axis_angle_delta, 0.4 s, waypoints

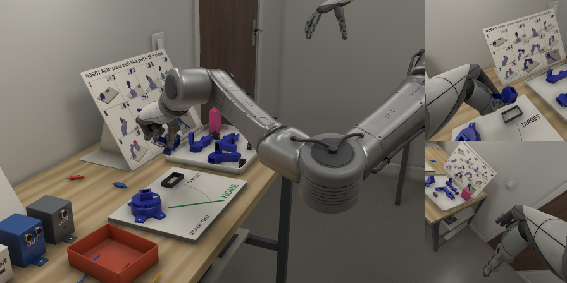R 498 -361 302, 0 0 -100, 96 29 0, 104, tips 9 -10 133, 25 112 135, 6 113 135, -11 113 131. L 663 407 137, 8 -37 -92, -100 0 -9, 3, tips 16 -37 134, 17 -63 136, 7 -49 67, -11 -46 60. Camera 52 1268 545, 45 -81 -36, -87 -48 0

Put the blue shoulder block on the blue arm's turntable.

right position: 0.0 0.0 0.0; index: 0.0 0.0 0.0; middle: 0.0 0.0 0.0
left position: -1.4 4.4 -0.2; rotation: -0.66 0.09 0.74 17.3; gripper: 0.0; thumb: 0.4 -3.9 -2.0; index: 0.9 4.1 -2.3; middle: 0.0 0.1 0.1; ring: 0.0 0.0 0.0
